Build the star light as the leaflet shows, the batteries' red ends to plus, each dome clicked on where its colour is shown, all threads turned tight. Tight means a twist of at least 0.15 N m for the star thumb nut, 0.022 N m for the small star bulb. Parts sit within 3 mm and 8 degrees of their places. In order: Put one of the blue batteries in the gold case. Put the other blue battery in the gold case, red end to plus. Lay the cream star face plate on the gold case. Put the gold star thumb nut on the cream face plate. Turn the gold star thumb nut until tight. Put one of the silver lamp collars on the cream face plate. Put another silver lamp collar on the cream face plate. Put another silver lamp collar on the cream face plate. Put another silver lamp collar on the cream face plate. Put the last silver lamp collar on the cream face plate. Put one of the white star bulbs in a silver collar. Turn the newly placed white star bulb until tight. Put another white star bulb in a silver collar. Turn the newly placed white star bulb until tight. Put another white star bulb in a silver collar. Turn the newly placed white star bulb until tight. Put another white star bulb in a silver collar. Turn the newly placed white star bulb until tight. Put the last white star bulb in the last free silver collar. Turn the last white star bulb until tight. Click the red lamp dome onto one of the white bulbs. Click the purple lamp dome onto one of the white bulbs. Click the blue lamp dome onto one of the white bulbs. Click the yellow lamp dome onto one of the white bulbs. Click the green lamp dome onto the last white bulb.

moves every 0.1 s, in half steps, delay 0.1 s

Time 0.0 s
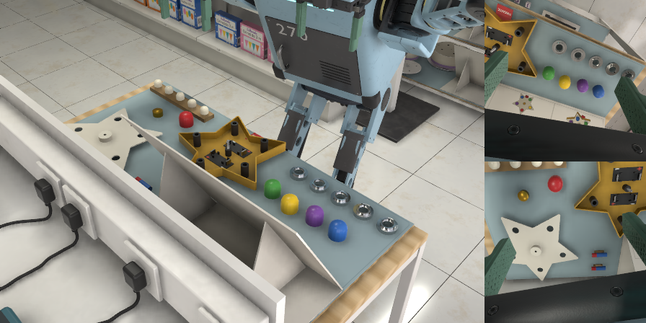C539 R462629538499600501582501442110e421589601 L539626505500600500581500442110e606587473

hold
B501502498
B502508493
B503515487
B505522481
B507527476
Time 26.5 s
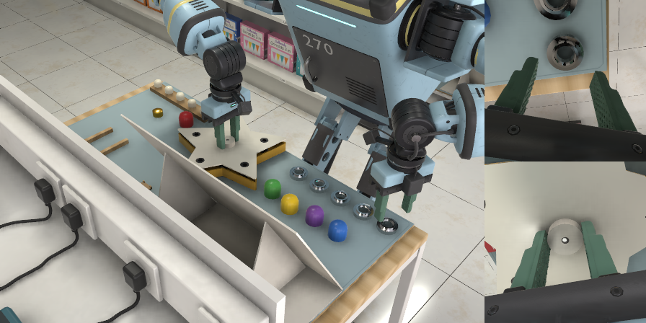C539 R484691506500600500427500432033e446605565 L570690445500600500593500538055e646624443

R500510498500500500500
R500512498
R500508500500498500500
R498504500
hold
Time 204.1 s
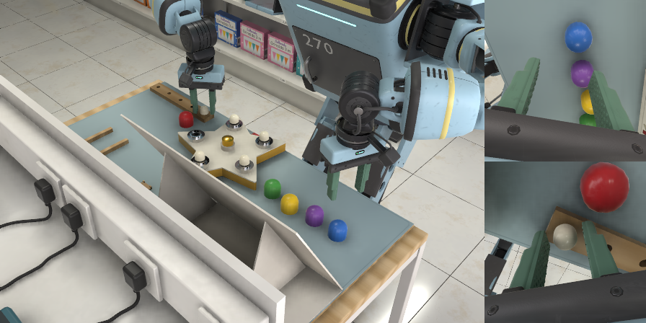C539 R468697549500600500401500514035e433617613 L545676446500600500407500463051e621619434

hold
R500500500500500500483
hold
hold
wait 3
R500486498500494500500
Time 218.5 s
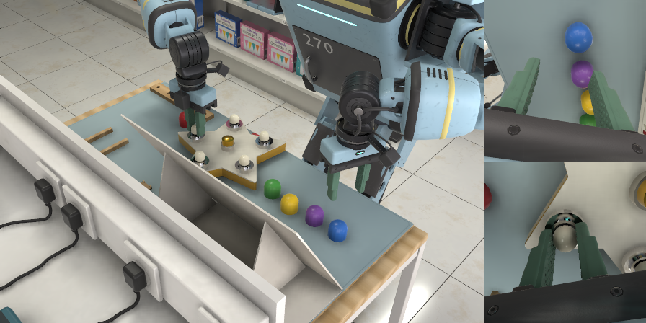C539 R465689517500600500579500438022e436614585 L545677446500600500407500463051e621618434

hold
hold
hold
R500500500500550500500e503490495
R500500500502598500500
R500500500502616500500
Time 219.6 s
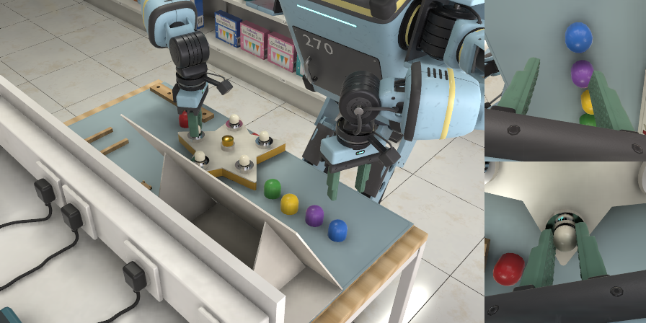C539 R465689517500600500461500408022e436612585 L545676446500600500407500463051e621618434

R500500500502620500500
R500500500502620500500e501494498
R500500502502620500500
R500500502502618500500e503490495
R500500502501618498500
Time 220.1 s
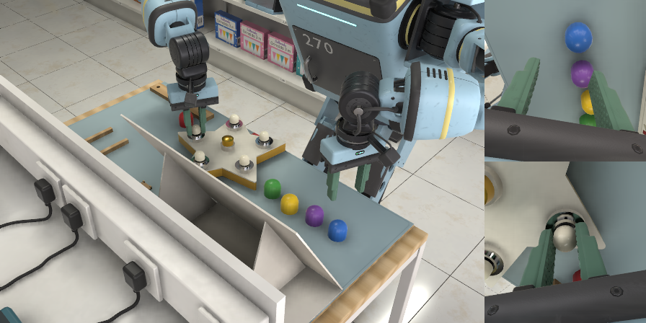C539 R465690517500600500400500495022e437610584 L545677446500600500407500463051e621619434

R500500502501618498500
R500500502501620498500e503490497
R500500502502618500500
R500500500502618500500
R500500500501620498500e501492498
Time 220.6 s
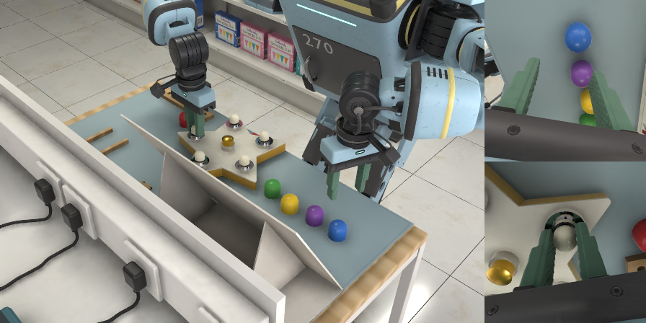C539 R465690517500600500441500581022e438608583 L545676446500600500407500463051e621618434

R500500500500620498500
R500500500502618500500
R502500500502620500500e505488495
R502500500502610500500
R502500500502570500500
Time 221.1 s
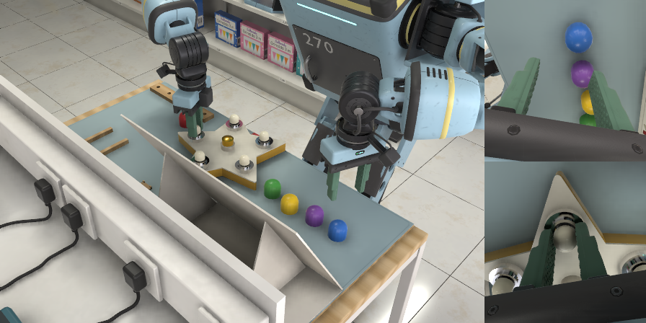C539 R465690517500600500547500588022e438606583 L545677446500600500407500463051e621618434

R500500500500518498510
R500500500500458498507e499498504
R500500500500412500500
R502500500500392502500
R500500500498390500500
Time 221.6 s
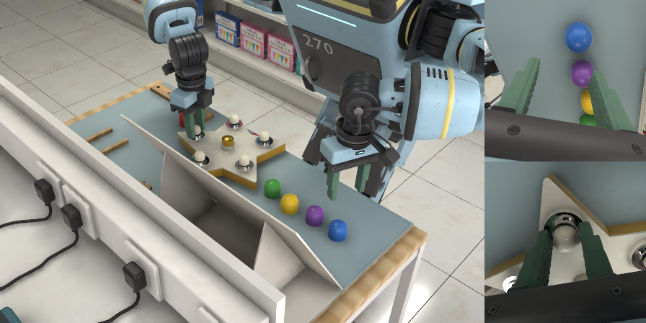C539 R465690517500600500545500589029e438605583 L545677446500600500407500463051e621619434

R500500500498390500500e496508507
R500500500498388500500
R500500500500388502500
R498502500500390502500e498506500
R500500500498390500500
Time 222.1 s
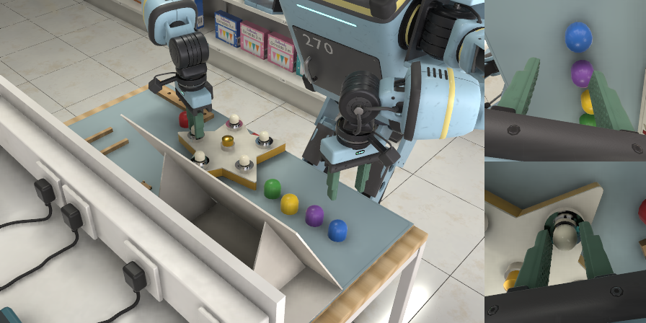C539 R465690517500600501446500584029e437609583 L545676446500600500407500463051e621618434

R500500500498388500500
R500500500500390500500e498508500
R500500500500388500500
R500500500498390500500e499506502
R500500500498390500500
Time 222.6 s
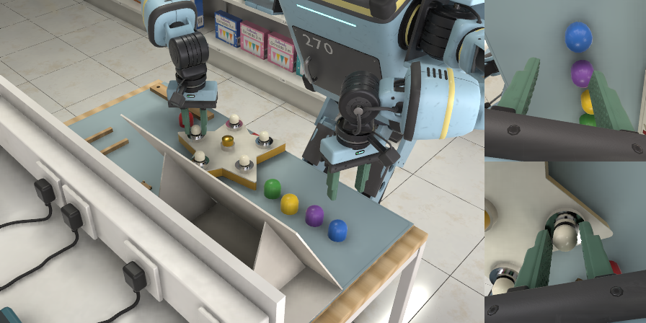C539 R465690517500600501401500486029e437611584 L545676446500600500407500463051e621618434

R500500500498390500500
R500502500500388500500e500506498
R500500500500388502500
R500498500498388500500
R500498500498388500500e500502500
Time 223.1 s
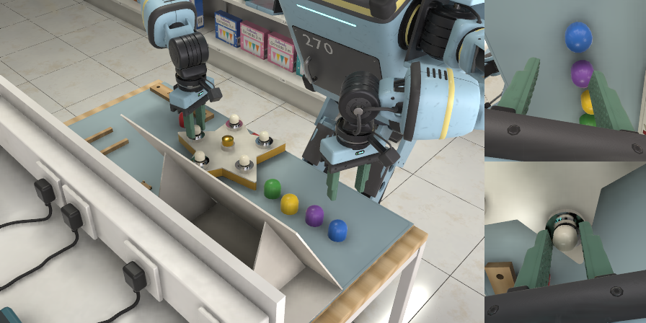C539 R465690517500600501462500408029e436613585 L545677446500600500407500463051e621619434

R500502500498390500500
R500500500500390500500
R500500500500390500500e499504502
R500500500498388500500
R500500500499396502489
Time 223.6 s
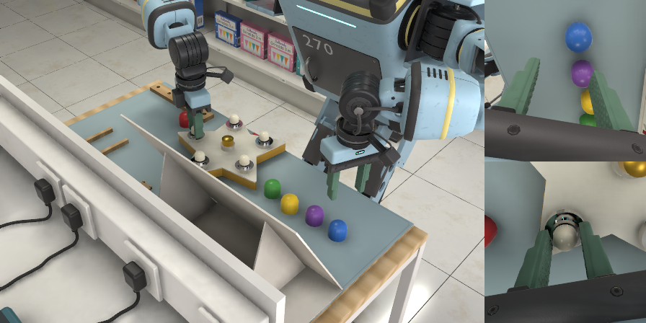C539 R465690517500600500560500420029e436614585 L545676446500600500407500463051e621618434

R500502500500436502500
R500500500500476500500
hold
hold
R500500500500502500495
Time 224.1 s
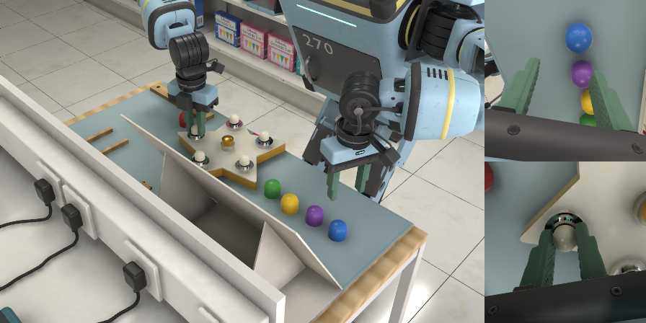C539 R465690517500600500586500450022e436615585 L545676446500600500407500463051e621619434

hold
hold
R500500500500544500500e503492495
R500500500502590500500
R500500500501608498500
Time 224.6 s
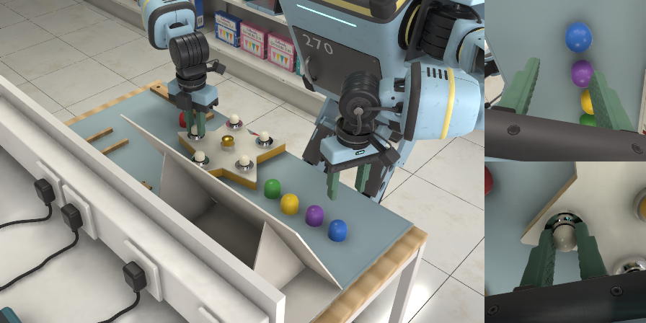C539 R465690517500600500573501431022e436614585 L545676446500600500407500463051e621618434

R500500500500610498500e500492502
R500500500500610500500
R500500500502610500500
R500500500501610498500
R500500500500608498500e502492500
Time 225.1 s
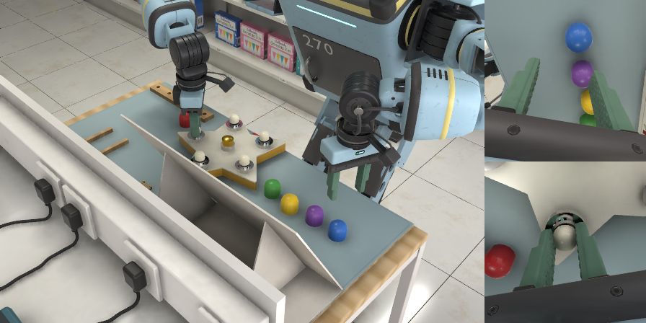C539 R465690517500600501489501401022e436613584 L545676446500600500407500463051e621619434

R500500500500610500500
R500500500502610500500
R500500500502610500500e501494498
R500500500502608500500
R500500500501610498500e502488500
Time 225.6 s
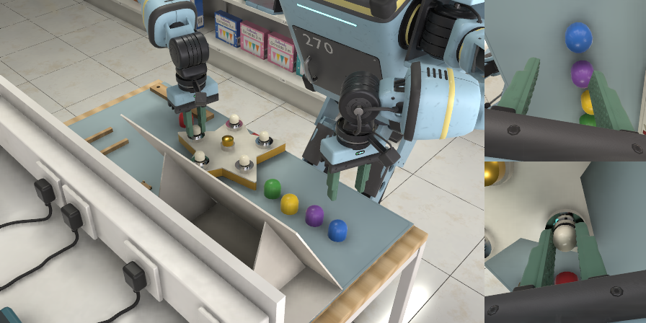C539 R465690517500600500406500467022e437611584 L545676446500600500407500463051e621618434

R500500500501610498500
R500500500502610500500
R500500500502610500500
R500500500500608498500e500492502
R500500500500608498500
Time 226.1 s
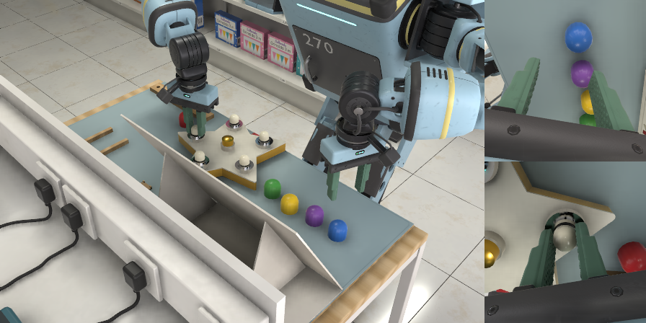C539 R465690517500600500423500564022e437609584 L545677446500600500407500463051e621618434

R500500500502610500500
R500500500502610500500e501492498
R500500500500610498500e506486499
R500500500500604498500
R500502500502566500500
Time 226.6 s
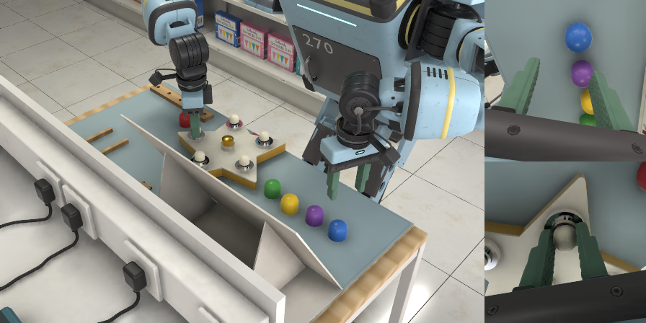C539 R465690517500600500503500600023e438607583 L545676446500600500407500463051e621618434

hold
R500500500500504500500
hold
R500500500500500500510
R500500500500500500507
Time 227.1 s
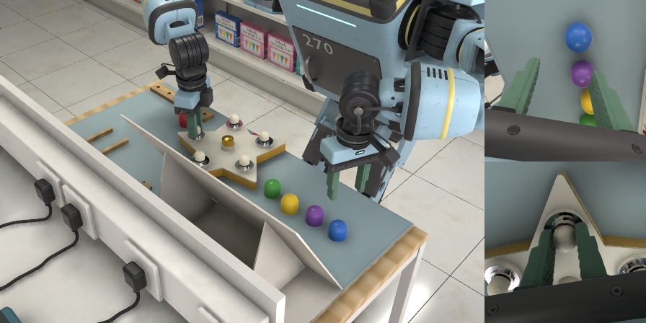C539 R465690517500600501531499595027e438606583 L545676446500600500407500463051e621619434

hold
hold
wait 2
R500488500500498500500
R499474504500490500500
R494456520500470500500
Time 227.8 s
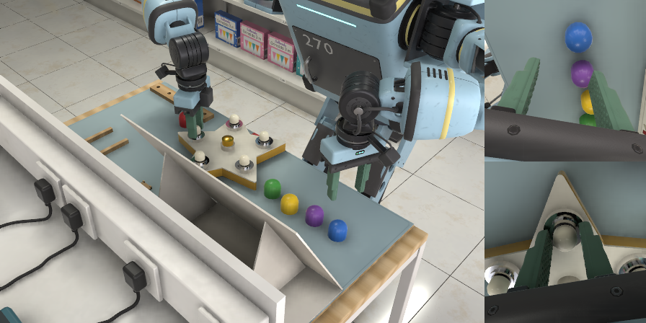C539 R465689517500600501531499595029e438606583 L545677446500600500407500463051e621619434

R485452540500448500500
R475474569498432500500
R469504589498426500510e485510596
R468524592500428500500e489516595
R473530578500438500519
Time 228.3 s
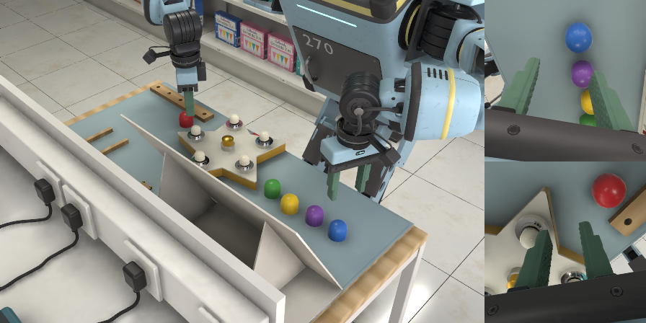C539 R460682531500600500483500598031e435605600 L545676446500600500407500463051e621618434

R483530551500454502500
R491522525500472502500
R498512509502486500500
hold
hold
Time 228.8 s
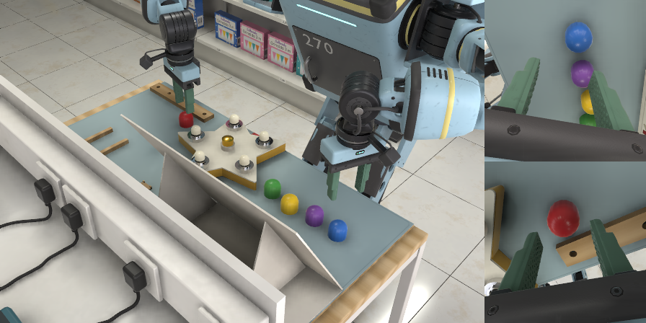C539 R456688543500600500448500585050e435609613 L545676446500600500407500463051e621618434

hold
R500512498
R499526496
R499542496
R500548498
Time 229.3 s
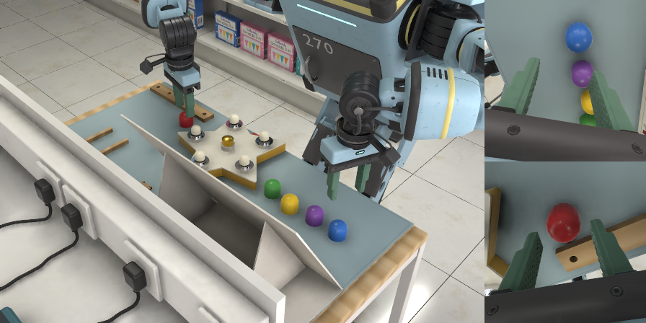C539 R456693542500600501448500585050e434612611 L545676446500600500407500463051e621618434

R500540500
R500526500
R500512500
hold
hold
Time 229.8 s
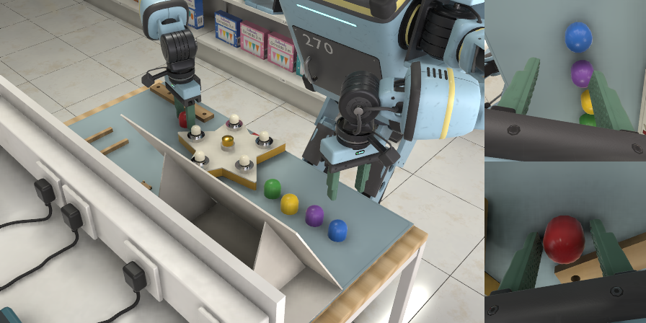C539 R456700542500600501448500585050e433615609 L545676446500600500407500463051e621618434

R500500500500500500474
hold
hold
hold
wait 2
R500486500
